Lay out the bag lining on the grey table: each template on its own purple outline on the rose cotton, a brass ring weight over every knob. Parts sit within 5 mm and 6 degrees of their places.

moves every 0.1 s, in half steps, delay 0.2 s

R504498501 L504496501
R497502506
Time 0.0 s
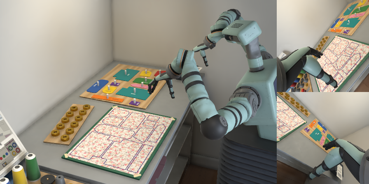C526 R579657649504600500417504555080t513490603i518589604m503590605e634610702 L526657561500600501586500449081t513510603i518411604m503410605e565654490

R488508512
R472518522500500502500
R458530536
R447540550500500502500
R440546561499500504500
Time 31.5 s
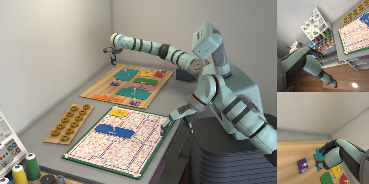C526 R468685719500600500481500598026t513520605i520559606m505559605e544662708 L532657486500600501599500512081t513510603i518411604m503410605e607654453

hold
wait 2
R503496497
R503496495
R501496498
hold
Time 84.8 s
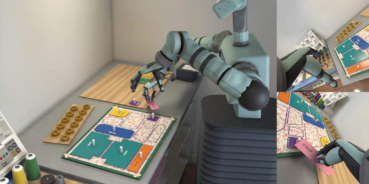C526 R518701633501600501404501472005t512530605i520547606m505548605e573656710 L508628513500600500599500486081t513510603i518411604m503410605e583610464

R513496371500548500500
R513498371500546500500
R512504376500544500500
R512512390499540503500e466490362
R511526417499530503500e469466403
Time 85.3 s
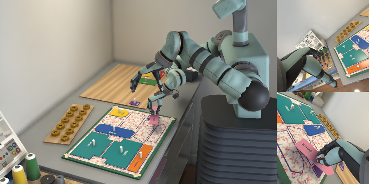C526 R522702597501600501401501516005t512530605i520547606m505548605e553670671 L508628513500600500599500486081t513510603i518411604m503410605e583610464

R507536449498520501500t502505498i499496498e487478437
R504534478498510501500e501500468
R503526494498504501500
R503514501
hold
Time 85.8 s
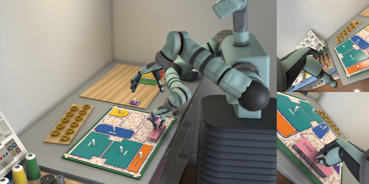C526 R524710581500600501407500536005t513529604i520547605m505548605e548667647 L508628513500600500599500486081t513510603i518411604m503410605e583610464

hold
hold
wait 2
R502496504
R503496505
hold
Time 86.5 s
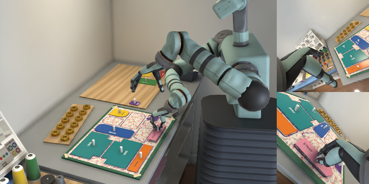C526 R524712581500600501407500536005t513529604i520547605m505548605e549668647 L508628513500600500599500486081t513510603i518411604m503410605e583610464

hold
hold
R503504501498498501500
R503510501498496501500
R503510501
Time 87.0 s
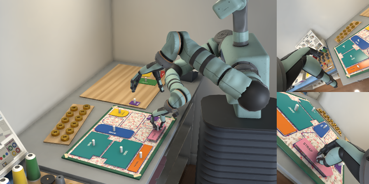C526 R524712581500600500407500536005t513529604i520547605m505548605e549668647 L508628513500600500599500486081t513510603i518411604m503410605e583610464

R502508504
hold
R503498501
hold
hold
R501500502t500504500i500498500
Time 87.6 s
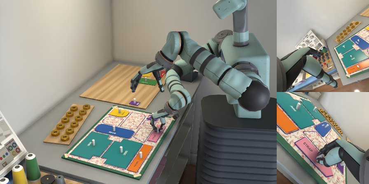C526 R524714581500600500406500535005t513529604i520547605m505547605e550669648 L508628513500600500599500486081t513510603i518411604m503410605e583610464

Rt500501500i500499500m500499500
R503500501t500499500i500501500m500501500
Rm500502500
Rt500498500i500502500m500503500
Rt500498500i500503500m500503500
R504484503t500494500i500507500m500507500
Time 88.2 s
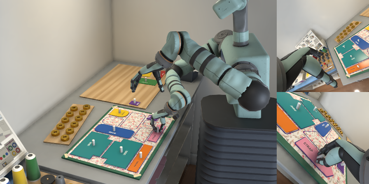C526 R524715581500600500406500535007t512528605i520548605m505548605e550669648 L508628513500600500599500486081t513510603i518411604m503410605e583610464

R502468504t500492500i500510500m500509500
R500456509t500494500
R497452520500504500500
R488462545500510500500e478454534
R477476573500514500500e479452559
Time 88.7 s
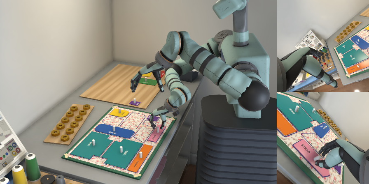C526 R524709582500600500406500535024t512521605i520557605m505557605e548667648 L508628513500600500599500486081t513510603i518411604m503410605e583610464

R471486599500520500500e495474577
R466494615500524500500e510490587
R463496623502524499500e520494589
R463498626502524499500
R463498623500526500500
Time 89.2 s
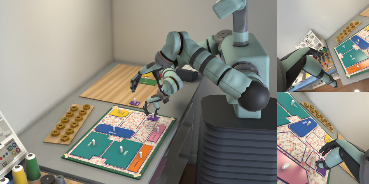C526 R515704606500600499414500551026t512520605i520559606m505559605e547659671 L508628513500600500599500486081t513510603i518411604m503410605e583610464

R462498624500526500500
R463498623502524499500e538502564
R464498621503524501500e538504555
R469502604501522502500e530500543
R476506583501516502500
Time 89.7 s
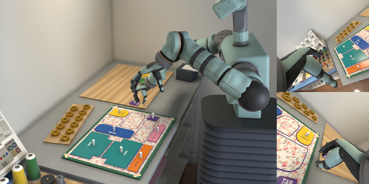C526 R503704639501600499428501569026t512520605i520559606m505559605e556658691 L508628513500600500599500486081t513510603i518411604m503410605e583610463

R487506552503510501500
R495504525501506502500
R500502509
R501500502500500500500
hold
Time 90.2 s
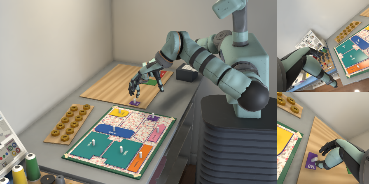C526 R498706655500600500436500577026t512520605i520559606m505559605e559658696 L508628513500600500599500486081t513510603i518411604m503410605e583610463

hold
hold
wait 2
R504496498
hold
R503498501
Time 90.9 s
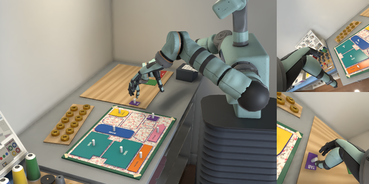C526 R498706655500600500436500577026t512520605i520559606m505559605e559658696 L508628513500600500599500486081t513510603i518411604m503410605e583610463

hold
hold
R502514504t500507500i500494500m500495500
R502530504
R503534501t500507500i499494500
R503530501t500506500i499494500m500495500
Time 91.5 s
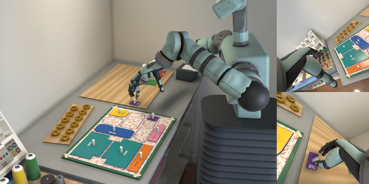C526 R498709655500600500436500577021t512523605i521556606m505557605e559659696 L508628513500600500599500486081t513510603i518411604m503410605e583610463

R503516501t500505500i500494500m500495500
R503504501t500505499i500494499m500495500
Rt500506499i500493499m500495500
Rt500501499i500499499m500495500
Rt501502500i499499500m500499500
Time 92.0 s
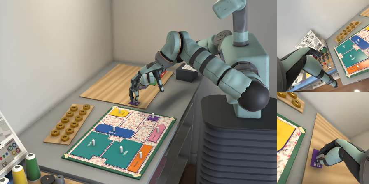C526 R498714655500600500436500577006t512530605i520549606m505549605e560662695 L508628513500600500599500486081t513510603i518411604m503410605e583610463

Rt501506498i499498499m500499499
R503494501i499497499m500500499
R503482501i499496499m500499499
R503466501m500498499
R502452499500496500500
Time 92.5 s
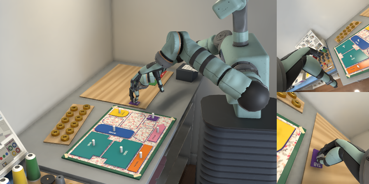C526 R498714655500600500436500577005t512531604i520548606m506549605e560662695 L508628513500600500599500486081t513510603i518411604m503410605e583610463

R503444496500490500500
R506452486500476500500
R510468477500460500500
R511482469500446500500
R513492464500436500500
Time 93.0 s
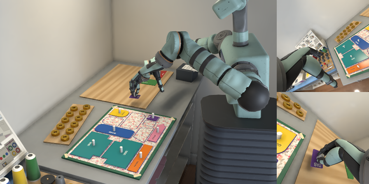C526 R498702653500600500426500568005t512530604i520548606m506549605e560657697 L508628513500600500599500486081t513510603i518411604m503410605e583610463

R513498461500434500500
R515498460498432501500
R515498460498430501500e517490518
R514498459500430500500
R513496459500432500500
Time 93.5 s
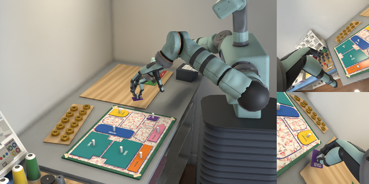C526 R502701643500600500401500513005t512530604i520548606m506548605e565656703 L508628513500600500599500486081t513510603i518411604m503410605e583610464

R513498461497432499500
R513498461497430499500
R513498461497430499500
R513498459499432498500
R513496459500432500500
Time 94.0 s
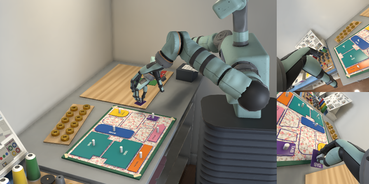C526 R505701631500600501414500450005t512530604i520548606m506548605e566653706 L508628513500600500599500486081t513510603i518411604m503410605e583610463

R514496459498432501500
R515498460497430499500
R513498461500430500500
R513496461500432500500
R514496459500432500500
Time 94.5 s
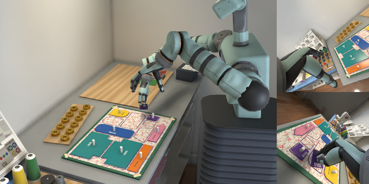C526 R509701620500600500462500408005t512530604i520548606m506548605e561651701 L508628513500600500599500486081t513510603i518411604m503410605e583610463

R513496459500430500500
R513498461500430500500
R515498460500432500500
R513504461500436500500
R512512467500442500500
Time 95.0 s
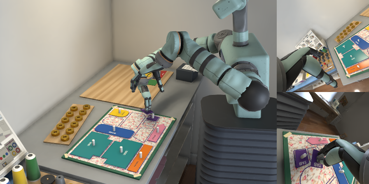C526 R513701609500600500526500403005t512530604i520548606m506548605e552653688 L508628513500600500599500486081t513510603i518411604m503410605e583610463

R512526476498456501500
R508540485500472500500
R505538493501486502500
R504528498501494502500
R503514501
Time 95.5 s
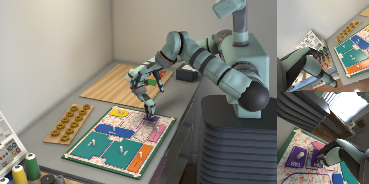C526 R515709602501600500563499423005t512530604i520548606m506548605e546656672 L508628513500600500599500486081t513510603i518411604m503410605e583610463

hold
hold
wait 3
R502496504
hold
hold
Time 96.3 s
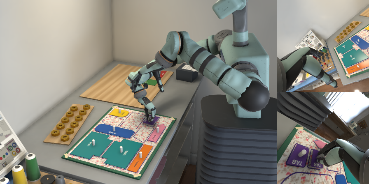C526 R515712602500600500564500424005t512530604i520548606m506548605e546658670 L508628513500600500599500486081t513510603i518411604m503410605e583610463

hold
R501504502
R501510502498498501500
R504510503
R504508503
hold
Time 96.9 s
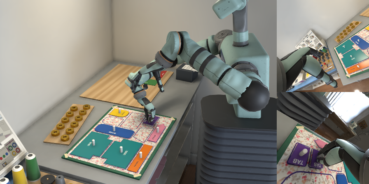C526 R515713602500600500565500424005t512530604i520548606m506548605e547659670 L508628513500600500599500486081t513510603i518411604m503410605e583610463

hold
R501502502t500503499i500497499
Rt500501500i500499500m500499500
Rt500499500i500501500m500501500
Rt500499500i499502500m500502500
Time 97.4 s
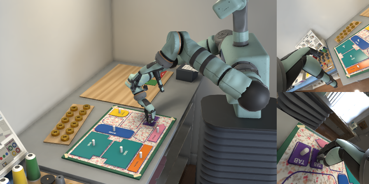C526 R515714602500600499565500424005t512530604i520548606m506548605e547660670 L508628513500600500599500486081t513510603i518411604m503410605e583610464

Rt500498500i499502500m500503500
R503496501t500497500i500503500m500503500
R503484501t500494500i500507500m500506500
R504468503t501492500i500509499m500508500
R505456509502504499500
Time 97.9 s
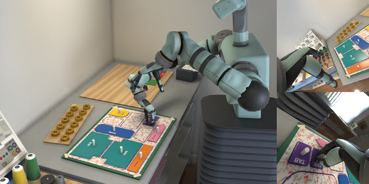C526 R515714602500600500565500424011t512527605i520551606m506551605e547660670 L508628513500600500599500486081t513510603i518411604m503410605e583610464

R506452520502510499500
R510462549500524500500t500498500
R518478581498538501500
R524490610499552498500
R528494626499562498500
